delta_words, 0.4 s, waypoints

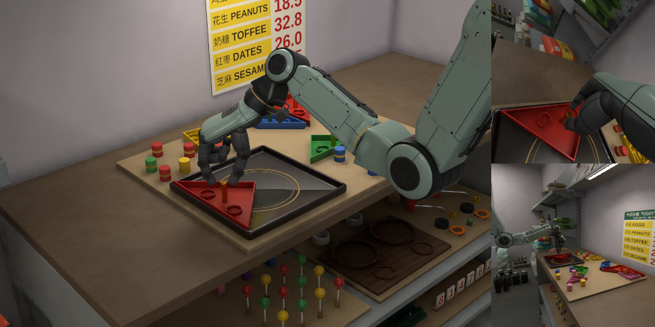R -75 645 1179, -7 100 -2, -100 -7 2, 12, tips 20 34 149, 21 78 150, 8 53 83, -13 49 76. Base. Camera 726, -2 46 89, 100 4 0

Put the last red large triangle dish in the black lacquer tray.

R left 63 up 42 near 17 cw 1 open 1t500500500i500501500m500499506r500500504 B500500500
